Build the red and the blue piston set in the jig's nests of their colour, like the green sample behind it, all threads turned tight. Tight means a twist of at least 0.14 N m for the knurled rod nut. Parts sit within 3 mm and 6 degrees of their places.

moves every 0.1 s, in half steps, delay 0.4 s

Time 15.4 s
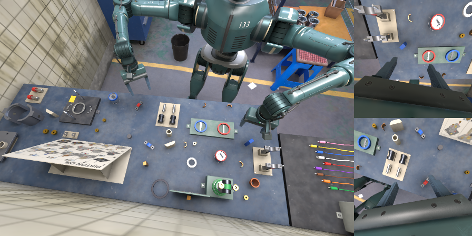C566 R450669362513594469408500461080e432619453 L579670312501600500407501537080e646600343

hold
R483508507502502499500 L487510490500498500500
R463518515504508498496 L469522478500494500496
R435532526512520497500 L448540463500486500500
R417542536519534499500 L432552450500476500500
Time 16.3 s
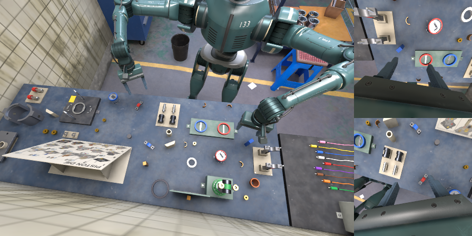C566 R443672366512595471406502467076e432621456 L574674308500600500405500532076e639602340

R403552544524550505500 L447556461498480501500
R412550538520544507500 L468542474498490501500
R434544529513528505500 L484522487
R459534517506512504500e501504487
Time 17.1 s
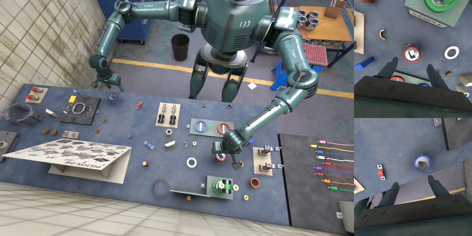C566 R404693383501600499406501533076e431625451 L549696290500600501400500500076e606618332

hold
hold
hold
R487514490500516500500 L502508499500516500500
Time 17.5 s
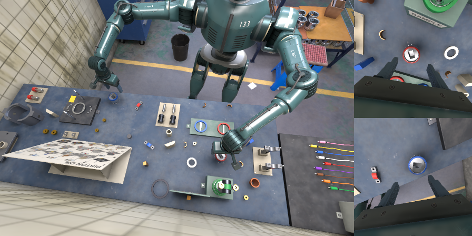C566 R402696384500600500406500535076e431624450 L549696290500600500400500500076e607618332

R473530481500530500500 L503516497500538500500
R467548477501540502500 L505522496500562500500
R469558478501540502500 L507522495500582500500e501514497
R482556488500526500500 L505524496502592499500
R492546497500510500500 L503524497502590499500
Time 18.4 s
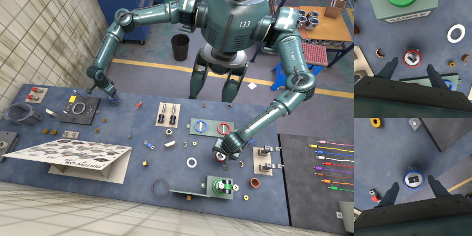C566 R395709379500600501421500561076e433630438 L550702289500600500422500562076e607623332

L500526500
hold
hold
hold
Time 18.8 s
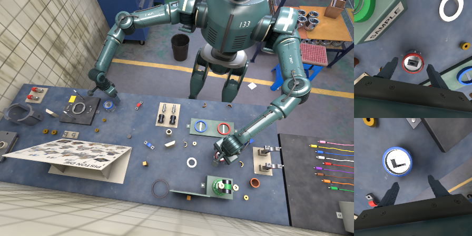C566 R395711379500600500421500561076e433631438 L551708289500600500447500585076e607628332

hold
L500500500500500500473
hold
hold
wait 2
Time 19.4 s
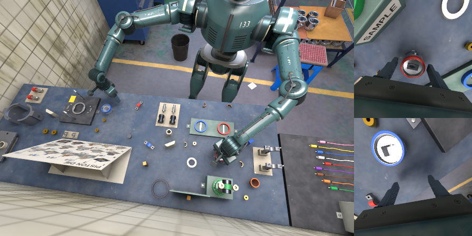C566 R395711379500600500421500561076e433631438 L551711289500600500448500585076e606630332

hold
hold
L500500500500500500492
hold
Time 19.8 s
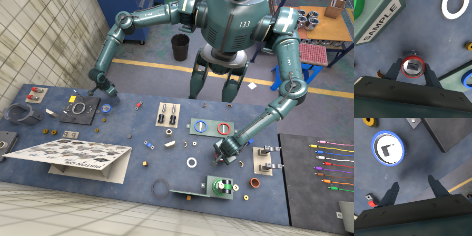C566 R395711379500600500421500561076e433631438 L551711289500600500448500585056e606630332

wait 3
R500484500
R500468500
R500452500
R498444501
R498442501
R500450500498500501500e498478512
R500474500
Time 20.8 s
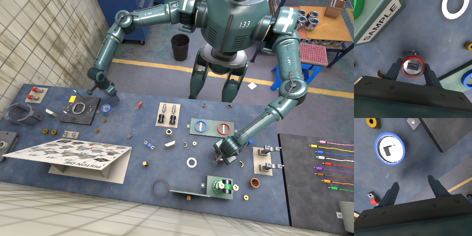C566 R395708379500600500421500561076e432629439 L551711289500600500448500585056e606630332

R500496500
R500506500
hold
hold
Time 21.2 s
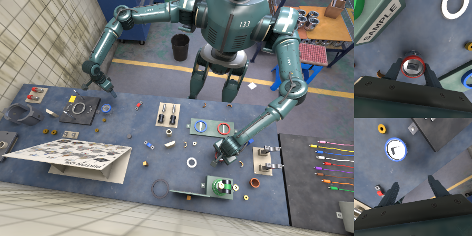C566 R395696379500600500421500561076e432625442 L551711289500600500448500585056e606630332

L500482500
L500462500500498500500e507472497
L500436504498492501500e517452500
L502422514496482502500e525444498
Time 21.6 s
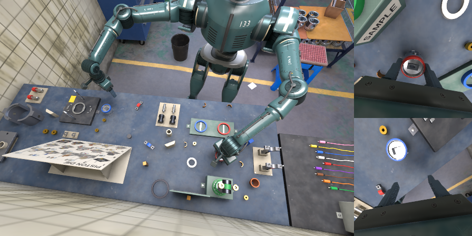C566 R395696379500600500421500561076e432625442 L551711289500600500448500585056e606630332

L506412536492466501500e545428503
L512414560490450502500e558418511
L517432584489442505500e562422516
L521454599490442506500e557436518
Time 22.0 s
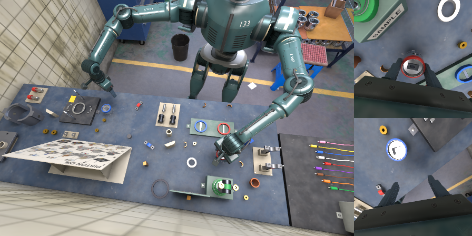C566 R395696379500600500421500561076e432625442 L551700290500600498443501582056e609621332

L522480608490442508500e546450518
L522502608490442508500
L518532592492448507500e522502502
L513552570493456509500e510526494
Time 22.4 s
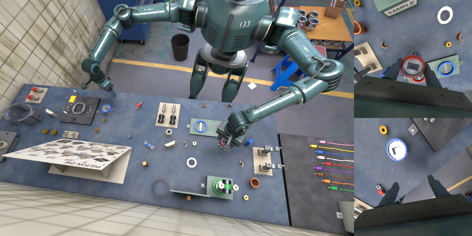C566 R395696379500600500421500561076e432625442 L554687303499600491419504558056e619609333

L508556540496470506500
L503544518499484503500
L500524506
L501508502
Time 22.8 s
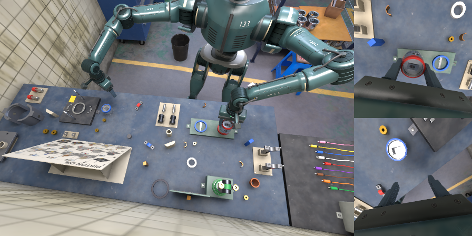C566 R395696379500600499421500561076e432625442 L558690324498599484403502523056e626602336

L500500500
hold
hold
L503502501
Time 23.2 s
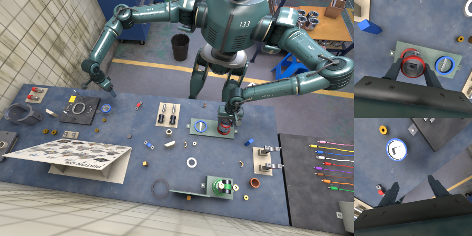C566 R395696379500600500421500561076e432625442 L559698328498598483401500512056e625607335

L503506501
L505510502501500502500
L505510502e512518497
L505510502e514520497
L503510503
L503510503
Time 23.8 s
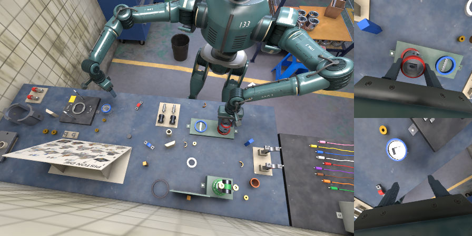C566 R395696379500600500421500561076e432625442 L559698328498599483401500513056e625608334

L503510503503500501500
L503510501
L502510499
L500510500
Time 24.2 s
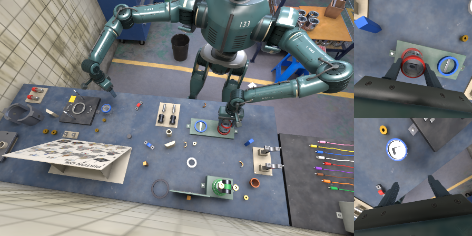C566 R395696379500600500421500561076e432625442 L560701328497599483401500513056e627611334

L500506504
L500502506504500498500
L502502504510500498500
L499502498513500499500
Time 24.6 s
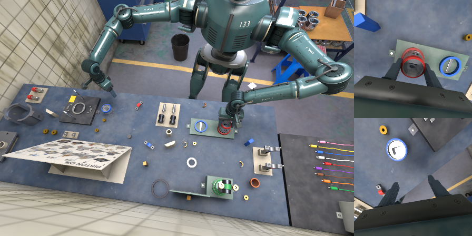C566 R395696379500600500421500561076e432625442 L561703328497599484401499513056e628612334

L499504498514500498500
L499504498514500498500
L500504496514500498500
L500506496512500497500
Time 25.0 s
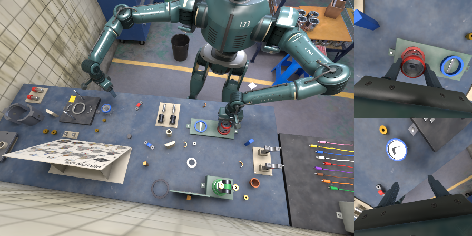C566 R395696379500600500421500561076e432625442 L561704329498599487401499512056e627613333

L501508497
L500510500
L501514502500500500500
L500512500
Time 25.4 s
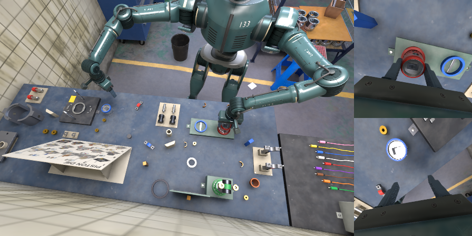C566 R395696379500600500421500561076e432625442 L560705328499600498401499513056e628616333

hold
hold
hold
L500500500
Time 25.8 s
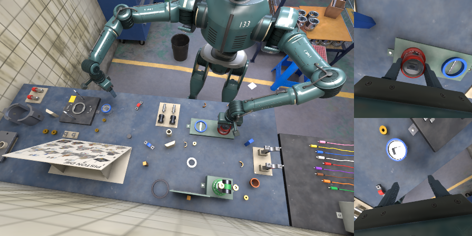C566 R395696379500600500421500561076e432625442 L560707328499600501401499512056e627617333

hold
hold
hold
L500498500
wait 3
R494496481495500504500 L500498500500500500516
R484494457487500510500
R475492428472500520500 L500482500
R468492411464502528500 L502460499500500500518
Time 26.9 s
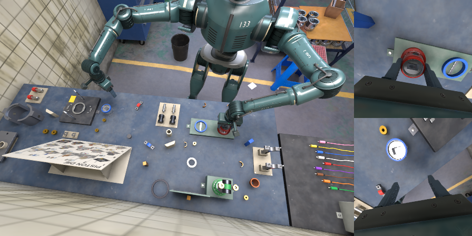C566 R395696379500600500421500561076e432625442 L560707328499600501401499512056e627617333

R474500424467502526500 L507436495498500501500
R483510447479500517500 L515424490494500500500
R491512473489500509500 L538416472487498501500e552454522
L564414457481498501500e578456533
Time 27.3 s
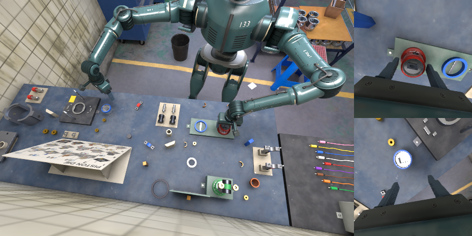C566 R392695371492599490421500561076e432625440 L560706328499600501401499512072e627617333

L588426440479500502500e595472541
L599444431477500503500e599490546
L606460427477498503500e598506551
L607470428477498501500e593520553
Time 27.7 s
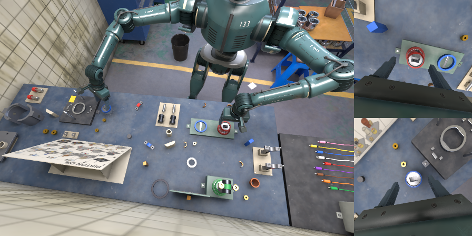C566 R387696359479594473421500562076e433627438 L566689324499600494401499512086e639607338

L606480431478500500500e583542550
L598488434481500501500
L578500449487500501500
L551506466
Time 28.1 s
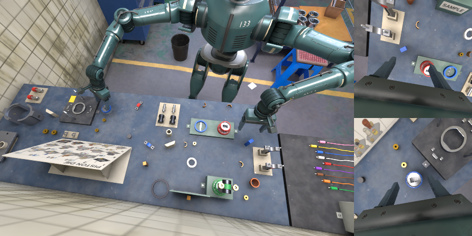C566 R388696359479594473421500562076e433627438 L587677309496597478401499511086e660607349

L524506484
hold
hold
hold
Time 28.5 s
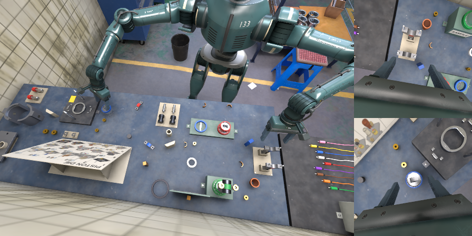C566 R388696359479594473421500562076e433627438 L606675297495594467401499512086e671615356

hold
hold
R500504500
R500510500
R500512500
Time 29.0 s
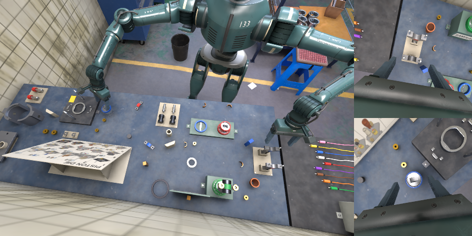C566 R388696359479594473421500562076e433627438 L608676296496594466401499512086e671615357

R500512500
R500512500
R500512500
R500512500
R502512499
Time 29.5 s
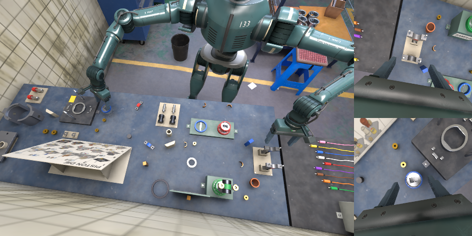C566 R388698359479594473421500562076e433628438 L607676296496594466401499512086e671615357

R502512499
R500512500
R498512501e500500494
R500512500e501496491
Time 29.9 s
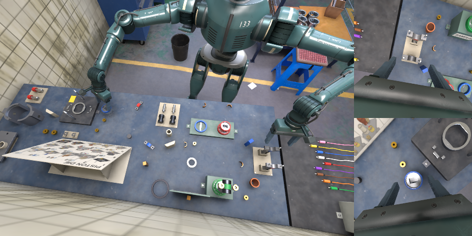C566 R387700359479594473421500562076e433629437 L607676296496594466401499512086e671615357

R500510500e500502496
R500510500e500502496
R501514502e499510498
R500512500e500504496
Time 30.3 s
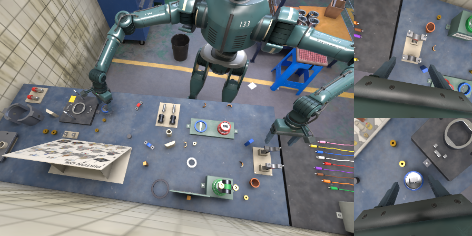C566 R388703359479594473421500562076e433629437 L607676296496594466401499512086e671615357

R500512500
R500510500
R500512500
R500512500
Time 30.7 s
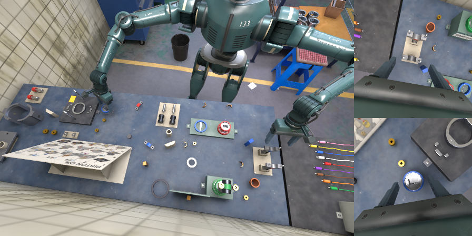C566 R388705359479594473421500562076e433630436 L607676296496594466401499512086e671615357

R500512500
R500512500499500498500
R500512500
R500510500
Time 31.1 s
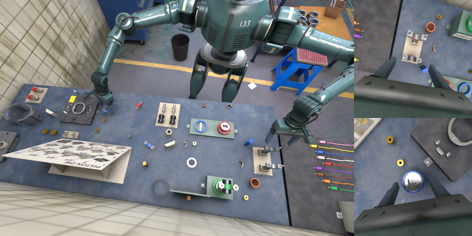C566 R388708359479594473421500562076e433631435 L607676296496594466401499512086e671615357

hold
R500500500
hold
R500500500500500500473
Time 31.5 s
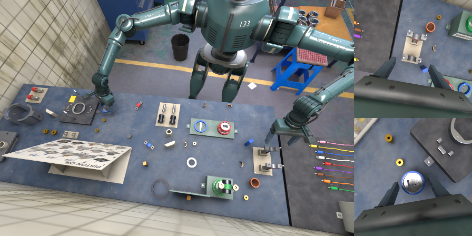C566 R388710359479594473421501562076e434632434 L607676296496594466401499512086e671615357

R500500500 L501508493
L501520482
L501534480
L501542487
L500548496
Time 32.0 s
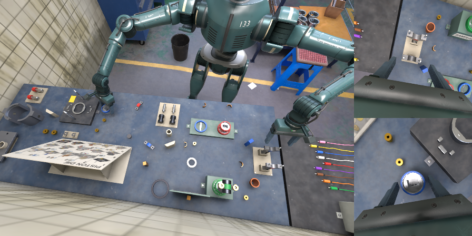C566 R388711359479594473421501562074e434632434 L607676296496594466401499512086e671615357

R500500500500500500492 L499548498
L500544500e498522494
L500540500e495518493
L503528501
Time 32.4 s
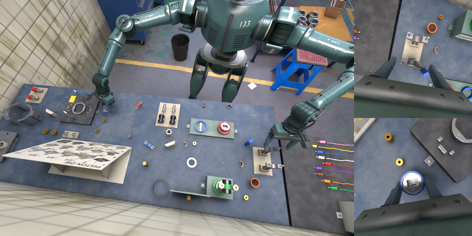C566 R388711359479594473421501562056e434632434 L608683293496594467401499512086e669617354

L500512500
hold
hold
hold
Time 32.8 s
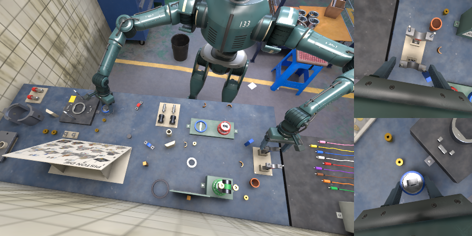C566 R388711359479594473421501562056e434632434 L608692292496594467401499511086e669619353

L498498501497500499500
L498498501497502499468
hold
L500498500
hold
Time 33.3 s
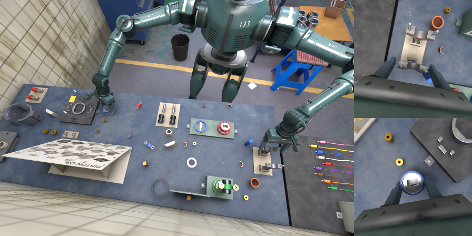C566 R388711359479594473421501562056e434632434 L608693292496594466401499511086e669620353

hold
hold
hold
hold
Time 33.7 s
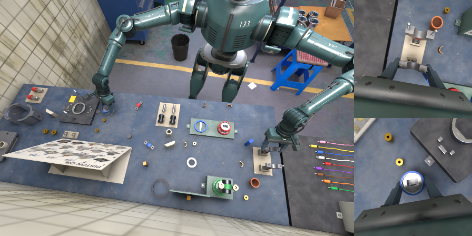C566 R388711359479594473421501562056e434632434 L607693293496594465401500512066e669620353

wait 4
R500480500
R502456499
R513426495
R530410490498498501500 L501498502
R560408482498494501500
R585420476498490501500e498462520
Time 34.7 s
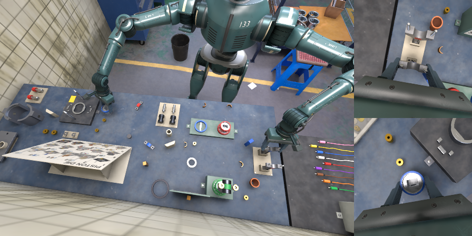C566 R388707359480594473421501562056e433631436 L607693292496594466401500512066e669620353

R605436470498486501500
R615450470496486502500
R620462471496486500500
R622470472496486500500
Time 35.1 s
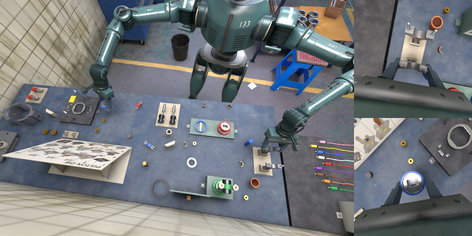C566 R399689356480594471419501559056e432623441 L607693293496594465401500512066e669620353

R624476471496484500500e504484479
R624480471496484502500e507480469
R624486471496484502500e508484462
R625492473496486500500e512486454
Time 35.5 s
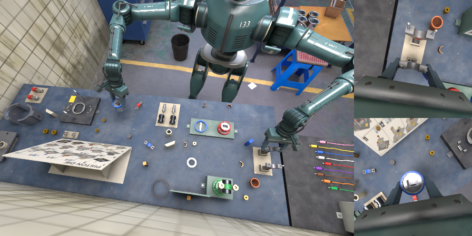C566 R421681350482593468414501551056e432621442 L607693293496594466401500512066e669620353

R626494475496486500500
R626496475494486502500
R628500474494484502500
R626504477496484500500e531492427
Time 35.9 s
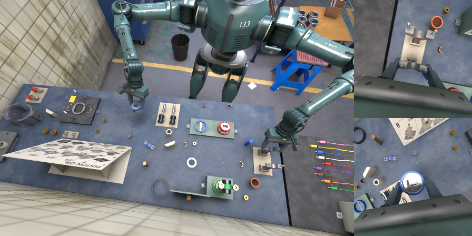C566 R447678344485592463409501541056e434617436 L607693293496594465401500512066e669620353

R626508477496484500500e539492421
R625512477494486502500e545496419
R626518481494486502500e554506415
R626522481494486502500e559508418
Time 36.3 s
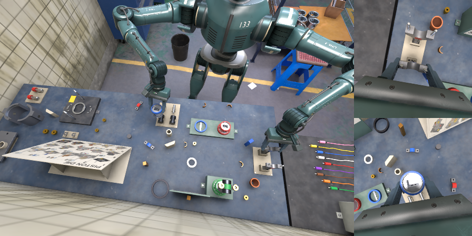C566 R474678339488590459405501531056e438615423 L607693293496594466401500512066e669620353

R622530483494486502500e568516418
R618540487494486502500e569520426
R605554492496488500500
R585566498496492500500
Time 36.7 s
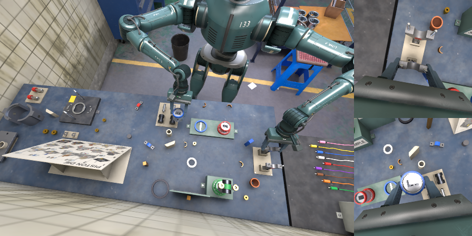C566 R500681334491589455402501521056e447615406 L607693293496594466401500512066e669620353

R549564504498496501500
R518552508
R500528506
R499510503
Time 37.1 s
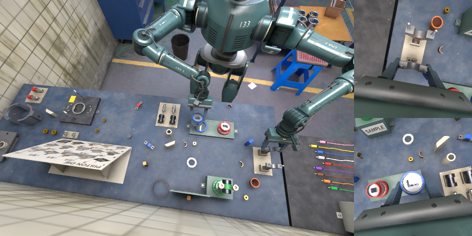C566 R524691331494587452401500513056e462619390 L607693293496594465401500512066e669620353

hold
hold
hold
R500500500500502500500
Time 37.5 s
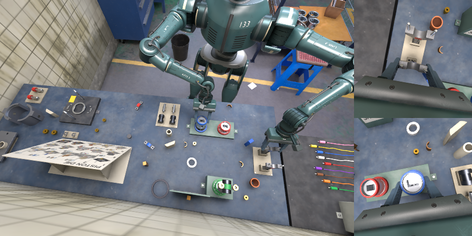C566 R528700332494587451401500511056e467627386 L607693293496594466401500512066e669620353

R499504498
R500506496501504497500
R500506496
R501508497e503498497
R500510500 Le500500500
R499508503
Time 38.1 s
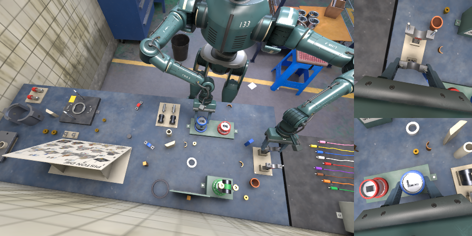C566 R528701332493587451401500513056e467628386 L607693293496594466401500512066e669620353

R500504504502502499500
R500506506504502498500
R501502502508500499500
R500502500513498499500
